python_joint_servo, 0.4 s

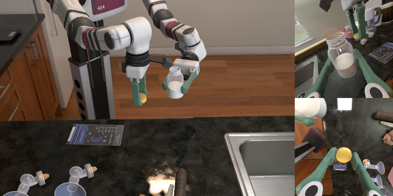R joints 69 33 38 -156 110 -36, 591 -285 1097, 1 1 -100, 49 -87 0, 40. L joints 61 -9 44 73 -51 106, 625 -158 1085, 32 -94 -15, -95 -31 -9, 49. Torso joints 843. Camera 1117 -774 1616, -57 57 -59, 71 70 -1
right.servo_j([1.210, 0.574, 0.659, -2.717, 1.925, -0.631])
right.gripper.move(0.040)
left.servo_j([1.058, -0.163, 0.771, 1.268, -0.896, 1.855])
left.gripper.move(0.049)
torso.move(0.843)

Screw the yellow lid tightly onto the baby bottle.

right.servo_j([1.333, 0.558, 0.567, -2.743, 1.949, -0.928])
right.gripper.move(0.035)
left.servo_j([1.056, -0.164, 0.775, 1.265, -0.897, 1.858])
left.gripper.move(0.044)
